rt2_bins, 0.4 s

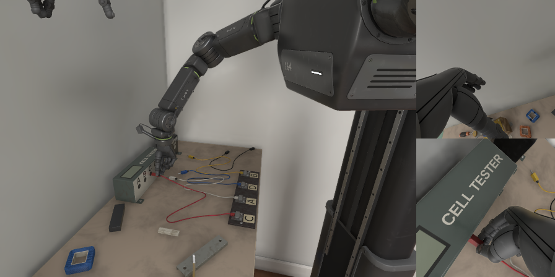R 444 -322 51, 25 48 -84, -30 -79 -54, 4, tips 11 29 104, 18 47 106, 6 44 105, -9 36 47, -19 35 43. L 509 -14 531, 0 0 -100, -100 0 0, 81, tips 13 10 103, 18 -89 104, 3 -90 105, -11 -90 102, -24 -88 86. Base. Camera 336 434 487, -9 -92 -37, -100 9 1

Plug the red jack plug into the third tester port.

0 135 126 129 128 128 128 255 128 128 128 128 128 128 128 128 128 128 128 128 128 128 128 128 128 128 128 128 128 0 128 128 128 128 128 128 128 128 128 128 128 128 128 128 128 128 128 128
